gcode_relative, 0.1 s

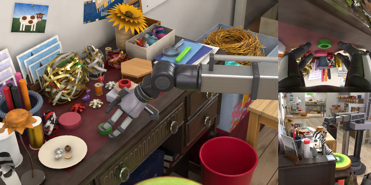R 482 -786 797, 33 -60 -73, 88 48 0, 70, tips 18 -43 147, 18 43 147, -18 43 147, -18 -43 147. Camera 1237 -61 1627, -64 -51 -57, -60 80 -4

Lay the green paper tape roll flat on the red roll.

G91 G1 X3.1 Y-5.6 Z-2.3 A0.8 B0.4 C0.0 S66.9
M100 (thumb) 0.0 2.2 0.0
M100 (index) 0.0 -3.9 0.0
M100 (middle) 0.0 -3.9 0.0
M100 (ring) 0.0 3.9 0.0
